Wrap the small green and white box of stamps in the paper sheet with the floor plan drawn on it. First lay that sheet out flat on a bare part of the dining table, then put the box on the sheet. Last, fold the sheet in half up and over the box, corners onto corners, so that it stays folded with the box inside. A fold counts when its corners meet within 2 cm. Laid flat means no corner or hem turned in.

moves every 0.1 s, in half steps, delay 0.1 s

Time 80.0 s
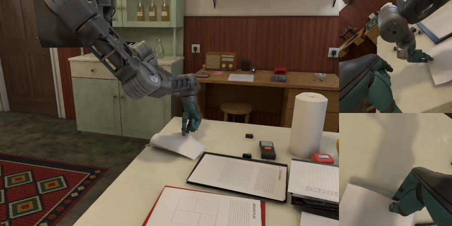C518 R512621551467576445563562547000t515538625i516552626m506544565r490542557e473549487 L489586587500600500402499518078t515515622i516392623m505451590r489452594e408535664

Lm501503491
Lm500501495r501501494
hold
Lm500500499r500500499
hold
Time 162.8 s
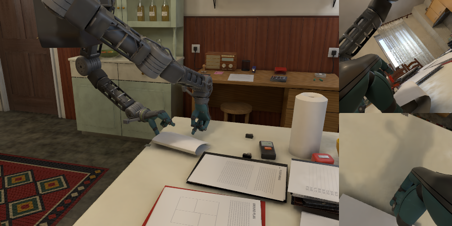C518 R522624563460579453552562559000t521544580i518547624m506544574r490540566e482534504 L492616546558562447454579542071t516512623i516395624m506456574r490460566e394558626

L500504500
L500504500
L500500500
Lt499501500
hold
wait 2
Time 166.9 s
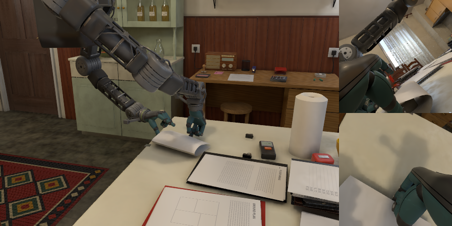C518 R517629555469586459553551568000t521544580i518547624m506544574r490540566e482541482 L493616546558562447454579542072t515513623i516395624m506456574r490460566e394558626

R493500491 Lt500503499
R493500491
R494500489
R494500489
R493500491 Lt501503498
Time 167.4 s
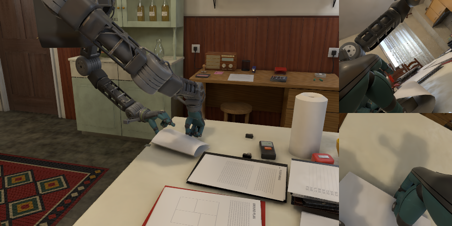C518 R515629552469586459553551568000t521544580i518547624m506544574r490540566e482542479 L493616546558562447454579542072t515513623i516395624m506456574r490460566e394558626

R493500491
R493500491 Lt500504498
R495502493 Lt500505498
Lt500504498
Lt500503498
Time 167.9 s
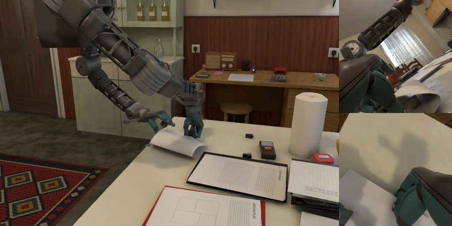C518 R514629550469586459553551568000t521544580i518547624m506544574r490540566e481542476 L493616546558562447454579542073t515513622i516395624m506456574r490460566e394558626

hold
hold
R500498502i499502501 L498498502t500492501i500504501
R501496504 L495496503500500498500t500491502
R505496509 L493492505t500491503i499505501
R508498511 L491492507i500505500
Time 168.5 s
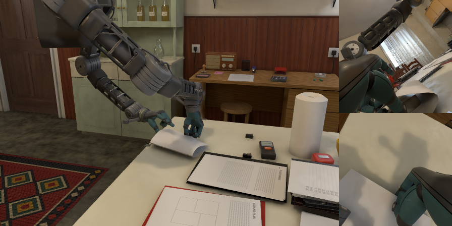C518 R514628551469586459553551568000t521544580i517549625m506544574r490540566e482542477 L492616546558562447455579542062t515505624i515399625m506456574r490460566e393557627

R512498516i500499500 L484492510i500504500
R511498518 L476494513500502500500i500501500
R509500518 L474494514t500499500i500501500
R509500518 L476492515t500499500
R512500516 L476490509505498507500i500501500
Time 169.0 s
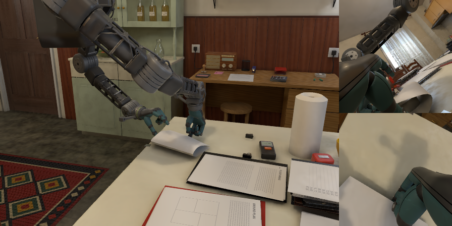C518 R517628555469586459553551568000t521544580i517547624m506544574r490540566e482541483 L486614549558562447455579542058t515503624i515404625m506456574r490460566e388554630

R512500516 L482486501512496514500
R512500516 L486482496517496521500
R510498516 L489480492521496523500
R512498516 L489478490522496526500
R512496516 L491478491524496526500
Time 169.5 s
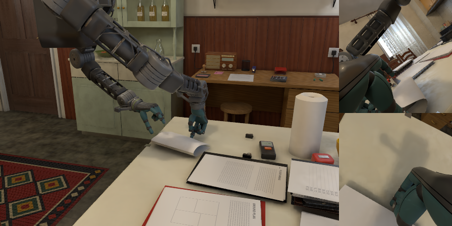C518 R520628559469586459553551568000t521544580i517547624m506544574r490540566e482540490 L482610549546579460440561552057t515503624i515404625m506456574r490460566e384549635

R516488517 L494478489524496526500
R520478515 L498480488522494526500
R525468512 L503486480522494528500
R525458508 L512492472522494528500
R528452502502500498500e522476491 L524498463522494528500
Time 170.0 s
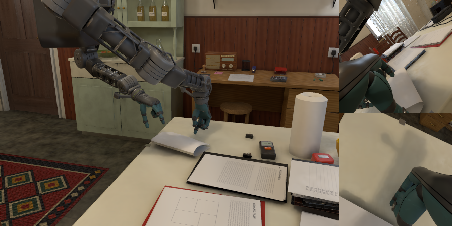C518 R525621563469586460553551568000t521544580i517547624m506544574r490540566e484536494 L481606545526594480426533558057t515503624i515404625m506456574r490460566e391553636

R529448494507500495500e527474468 L531504456522494528500
R530440476514500488500e527482425 L533508452522494530500
R530432460523500481500e519490388 L531510454520496527500
R530428450528500478500 L526518463515498518500
R527430452527500480500 L518528474510498512500
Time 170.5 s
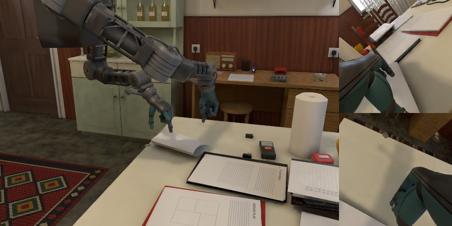C518 R534605557481594473558533574000t521544580i517547624m506544574r490540566e490532473 L488608534504600498419504559057t515503624i515404625m506456574r490460566e406564618

R521444465523500483500 L510530489
R516460474518500489500 L505522495
R508480487 L502512498
R503494496502500498500 L500504500
hold
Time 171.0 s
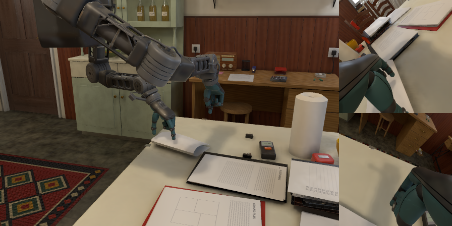C518 R538596551490598486561517578000t521544580i517547624m506544574r490540566e488531459 L490613532501600500419501558057t515503624i515404625m506456574r490460566e409565615

hold
hold
hold
R500500500 L500506500498500498500
L500514500497500495500
L500522498495500493500
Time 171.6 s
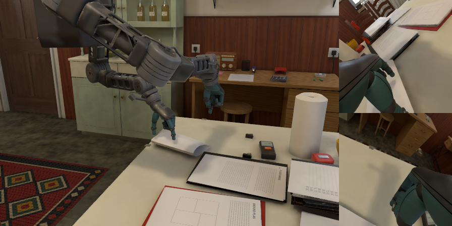C518 R538596551490598486561517578000t521544580i517547624m506544574r490540566e488531459 L490614532502600499419502558057t515503624i515404625m506456574r490460566e408565615

L502526498493500491500
L500524498495500493500
L498520498
L499514496
L499514496
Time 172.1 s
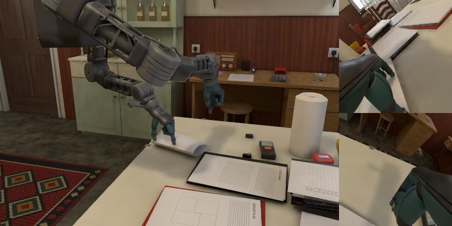C518 R538596551490598486561517577000t521544580i517547624m506544574r490540566e488531459 L490620532507600496419508558057t515503624i515404625m506456574r490460566e406564615

L497512493
L495512493
L495512493
L497514495
L496514497
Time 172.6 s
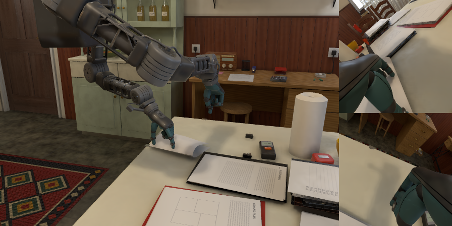C518 R538596551490598486561518577000t521544580i517547624m506544574r490540566e488531459 L489623530507600495419508558057t515503624i515404625m506456574r490460566e406565614

L498514498
L500512498
L500512498
hold
hold
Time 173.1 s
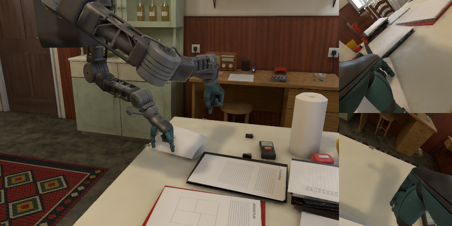C518 R538596551490598486561517577000t521544580i517547624m506544574r490540566e488531459 L489626529507600496419508558058t515503624i515404625m506456574r490460566e406565613

R500500500
hold
hold
hold
hold
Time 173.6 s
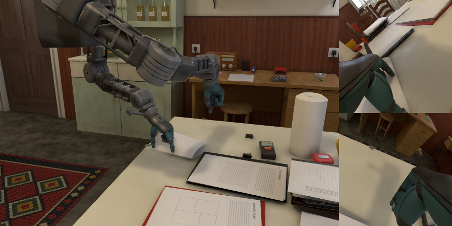C518 R538596551490598486561517577000t521544580i517547624m506544574r490540566e488531459 L489626529507600496419508558058t515503624i515404625m506456574r490460566e406565613

L500504502
L500506502t501499501
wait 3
Lt500498500
hold
L498506502
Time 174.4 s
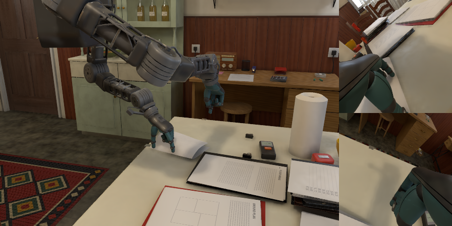C518 R538596551490598486561517577000t521544580i517547624m506544574r490540566e488531459 L489626529507600496419508558058t515503624i515404625m506456574r490460566e406565613

L498506502498500498500
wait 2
Lt501497500
L498504502
L498502502
L500498500
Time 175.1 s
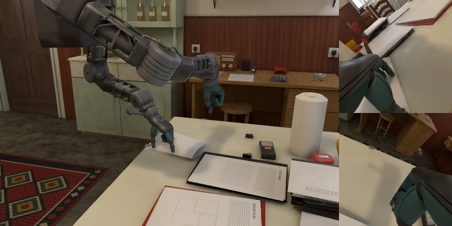C518 R538596551490598486561517577000t521544580i517547624m506544574r490540566e488531459 L489626530507600496419508558057t515503624i515404625m506456574r490460566e406565613

L500494500t501498501
L500490500
L500490502t500501500
L500490500
L500490500t500502499
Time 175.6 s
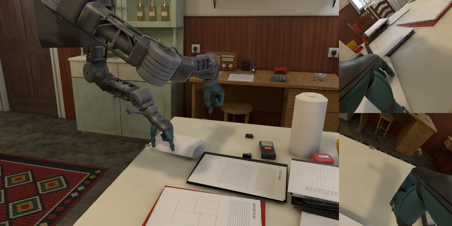C518 R538596551490598486561517577000t521544580i517547624m506544574r490540566e488531459 L489625530507600495419509558056t516501625i515404625m506456574r490460566e405564613

L500490500500502500500
L502490502
L502490502
L502490502
L500490502
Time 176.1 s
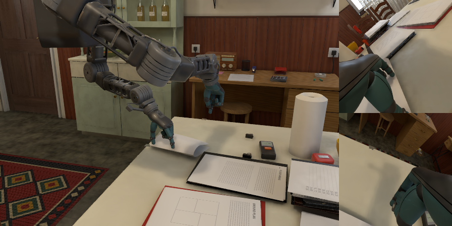C518 R538596551490598486561517577000t521544580i517547624m506544574r490540566e488531459 L489622530508600495419509558057t516503624i515404625m506456574r490460566e406564614

L502490502
L502488500
L502486500
L500486500
L500484502
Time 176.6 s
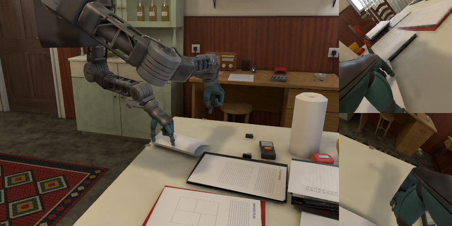C518 R538596551490598486561517577000t521544580i517547624m506544574r490540566e488531459 L489619530507600495419509558057t516503624i515404625m506456574r490460566e406564615

L500480502
L500472502
L498468502
L498472500
L498482500
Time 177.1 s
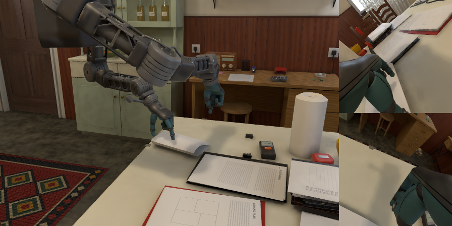C518 R538596551490598486561517577000t521544580i517547624m506544574r490540566e488531459 L489612531507600495419509558057t516503624i515404625m506456574r490460566e405564616

hold
L500498500
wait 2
Ri500502501
Rt499501510i498513503
Rt497488533i497532504
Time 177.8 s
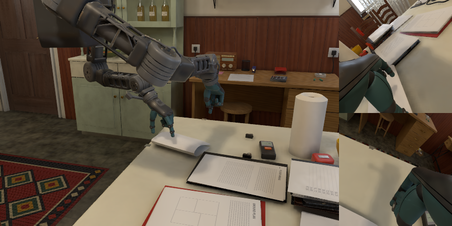C518 R538596551490598486561517577000t521544581i517548625m506544574r490540566e488531459 L489610531507600495419509558057t516503624i515404625m506456574r490460566e405564616

Rt495462543i498547501
Rt496449530i499544496
Rt498457510i501528495
Rt499477499
Rt499491498
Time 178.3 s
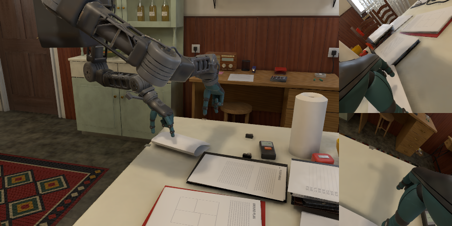C518 R538596551490598486561517577065t516493624i515602625m506544574r490540566e488531459 L489610531507600495419509558057t516503624i515404625m506456574r490460566e405564616

hold
Rt500511501i500492502 L498500502498500498500
Rt500516501i500489501 L492496511493500493500
Rt500515501i499488501 L483490522488502486500
Rt500512500i499489500 L473486532483504479500
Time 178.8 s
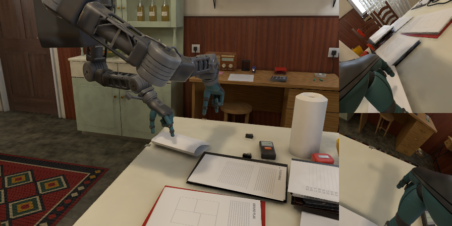C518 R538596551490598486561518577053t515501624i516596625m506544574r490540566e488531459 L488609532511599492420514558057t516503624i515404625m506456574r490460566e402562620

R496502501t500513500i500488500 L468484538480506473500
R486506502t500513500i500488500 L468490540478506470500
R471510504498502502500t500512500i500489500 L472496538476506472500
R454514507497504504500t500509500i500488500 L479504533476506472500
R444518510495504503500t500508500i500488500 L483512530476506472500
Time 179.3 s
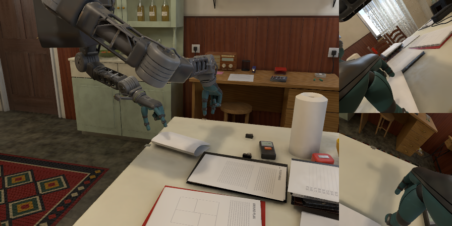C518 R534597552489598485561519577026t515520625i515578626m506544574r490540566e487532459 L481606541534590472430544556058t516503624i515404625m506456574r490460566e387552634

R440520509495504505500t500509500i500487500 L486520526476506472500
R440524507495504505500t500500499i500498500e490512499 L488524527476506472500
R446526508t501506498i501493498m500500498r500500498 L490524529476504472500
R452532507498502502500t500504500i500496500m500500501r500500499 L490522527476504474500
R457536506t500503500i500495499m500499500 L493518521481504479500
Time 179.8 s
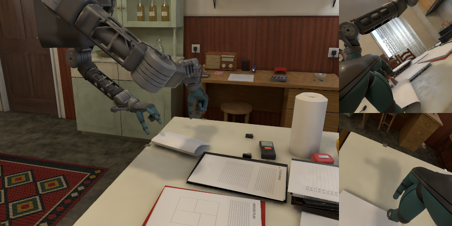C518 R519603554485597482563523574011t515528623i516564625m506544573r490540565e484537459 L478611548553570453447571547058t516503624i515404625m506456574r490460566e380550630

R465538505498500502500t500504499i500495499m500500497r500501498 L496514516486502486500
R469540505t500499500i500501500m500500501r500500501
R473538504500500502500t500502500i500498500m500500501r500500501 L502502500498500498500
R477532503500500502500t500504499i500496499m500500498r500500498
R486522502t500499501i500501501m500500499r500500499
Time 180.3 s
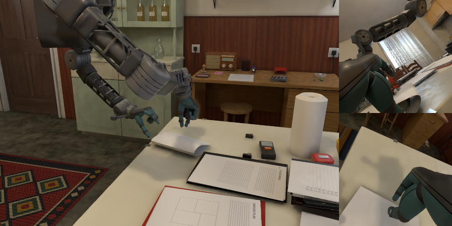C518 R510613555483597481563525573006t515531624i516561625m506543574r490540565e480542460 L478614550558561446455579541058t516503624i515404625m506456574r490460566e381551628

R491510503t500500501i500501500m500500501r500500501 L500498500
Rt500497501i500503501m500500503
Rt500499500
hold
Ri499501500
Rt500501500
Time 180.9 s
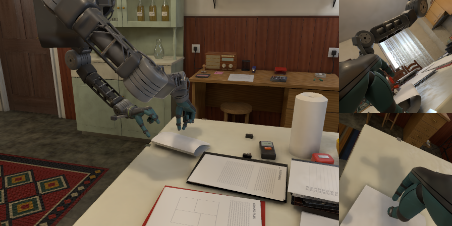C518 R508615555483597481563526573007t515531624i516562625m506543574r490540566e479542460 L478613550558561446455579541058t516503624i515404625m506456574r490460566e381551628

R500504498
R502508498498500502500
R502512498
R504510499
R502510498
R502510498498500502500
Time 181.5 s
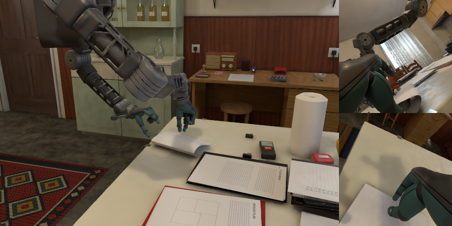C518 R509618555482596480563527573006t515532624i515562625m506543574r490540566e479543461 L478613551558561446455579541058t516503624i515404625m506456574r490460566e381551628

R502512498
R502510500
R502510498498500502500
R502510498
R502508500
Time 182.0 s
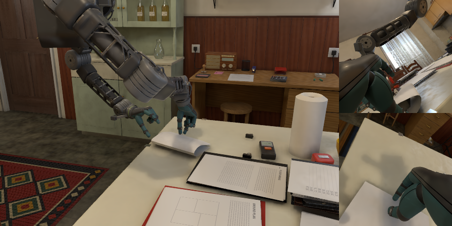C518 R509621554481596478562529573006t515532624i515562625m506543574r490540566e479543463 L478613550558561446455579541058t516503624i515404625m506456574r490460566e381551628

R500508500
R500506498
R500506500
R500506500
R500506500
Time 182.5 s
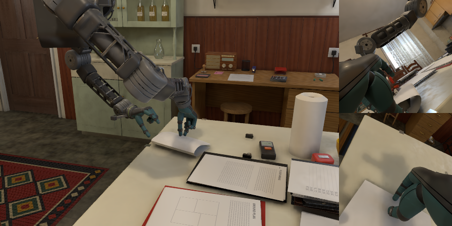C518 R509622554481596478562529573006t515532624i515562625m506543574r490540566e478544464 L478613550558561446455579541058t516503624i515404625m506456574r490460566e381551628

R500504500
R500500500
Rt500499500
hold
hold
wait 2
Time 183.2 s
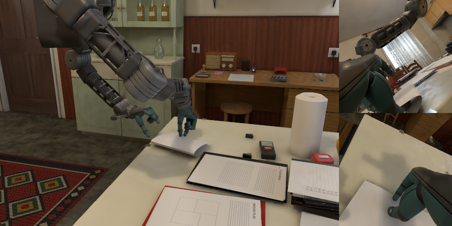C518 R509623554481596478562529573007t515531624i515562625m506543574r490540566e478544464 L478613550558561446455579541058t516503624i515404625m506456574r490460566e381551628

hold
R500502500495500503500
R500504500491500509500t500504499i500497499m500500499
R502504502484500514500t500507498i501494498m500500497r500500497
R502506500479502517500
R502508500479502517500m500500497r500500497
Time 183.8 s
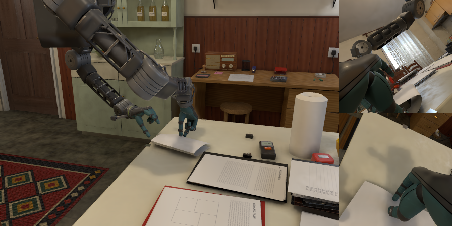C518 R509623554472591468559542569000t515536623i516558624m506544572r490540563e481543470 L478613551558561446455579541058t516503624i515404625m506456574r490460566e381551628

R502508502479500517500i500498500m500500497r500500497
R502506502479500517500m500500497
R502504502481500517500m500500497r500500497
R502504500484500514500t500500501m500500497
R500504500486500510500t500493502i499506502m500499500r500500501
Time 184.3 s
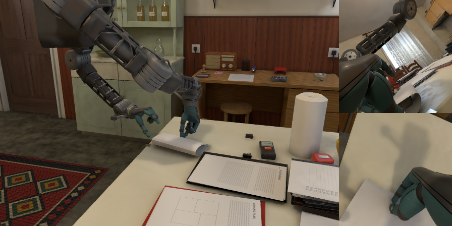C518 R509624554459578453551562559000t515538622i516555624m506544568r490540559e482540484 L478613551558561446455579541058t516503624i515404625m506456574r490460566e381551628

R498502500493500507500i499508502m500500507r500499506
Rt500495501i499509502
Ri499508502r500500504
Ri499509502r500501502
Ri498509502
Ri498509502
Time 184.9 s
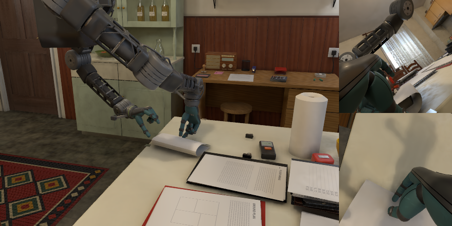C518 R509624554457576451549565557007t515531624i515562625m506544575r490540566e482540487 L478613551558561446455579541058t516503624i515404625m506456574r490460566e381551628

Ri498508501
hold
R500504498498500500500t500502500i499504501
R500504498495500503500t500504499i500498500m500500499r500500499
R500504498491500509500t500501500i500501500
R498506498486500510500t500502500i500499500
R498504500484500512500t500499501i500501501r500500501
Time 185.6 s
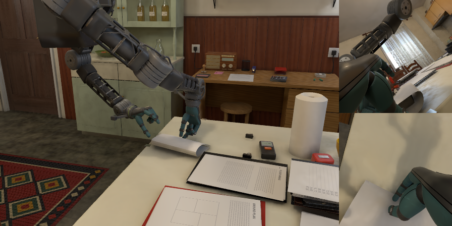C518 R509625554453570446546571553004t515533624i516561625m506544574r490540565e482539493 L478613550558561446455579541058t516503624i515404625m506456574r490460566e381551628

R500504500486500512500t500501500i500499500r500500501
R500502500486500512500t500499500m500500501
R500502500486500510500i500501500
R500502500488500510500
R500502500493500507500
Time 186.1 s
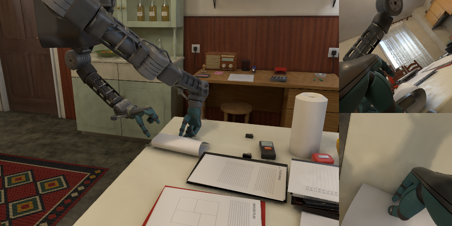C518 R509625553446557438537582543004t515533624i516560625m507544575r490540566e479535508 L478613550558561446455579541058t516503624i515404625m506456574r490460566e381551628

hold
hold
hold
hold
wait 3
R500496500500500498500
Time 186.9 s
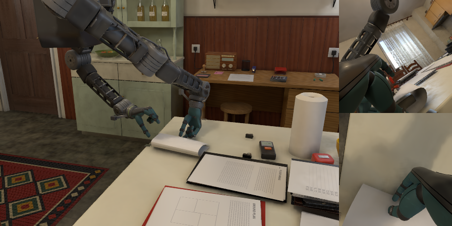C518 R508625553446556438537583543004t515533624i516560625m507544575r490540566e478534511 L478613550558561446455579541058t516503624i515404625m506456574r490460566e381551628

R502492500502500498500
R502488500502500498500
R500488502502500498500
R500488502503500496500
R502490502505500497500
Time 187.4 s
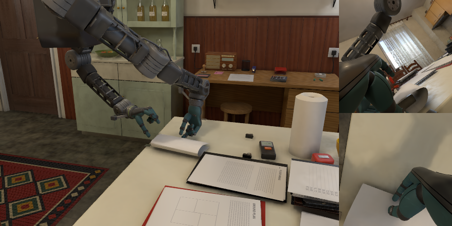C518 R509623554447558438538581544004t515533624i516561625m507544575r490540566e481535505 L478613551558561446455579541058t516503624i515404625m506456574r490460566e381551628

R502490502
R502490502502500498500
R501488504503500496500
R502486502505500495500
R505476505512500490500
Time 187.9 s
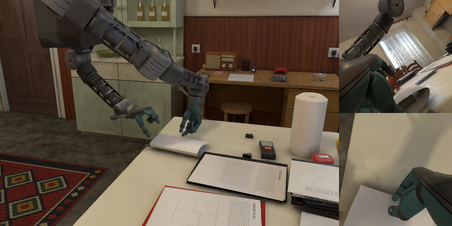C518 R509620554449562440540579547005t515533624i516561625m507544575r490540566e482536499 L478613551558561446455579541058t516503624i515404625m506456574r490460566e381551628

R507466509521500483500e521500430
R507462509523500481500
R509462507523500481500
R521460505525500480500
R541458498528498478500
